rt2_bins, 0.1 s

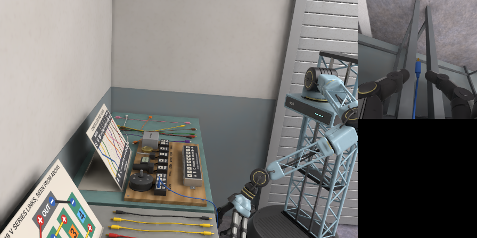R 787 318 700, 58 -2 -82, 2 100 -2, 30, tips 0 -27 176, 30 125 157, 0 25 178, -30 125 157. Base. Camera 1521 1371 1612, -40 -86 -32, -92 39 8

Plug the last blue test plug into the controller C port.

0 130 128 124 128 128 128 205 128 128 128 128 128 128 128 128 128 128 128 128 128 128 128
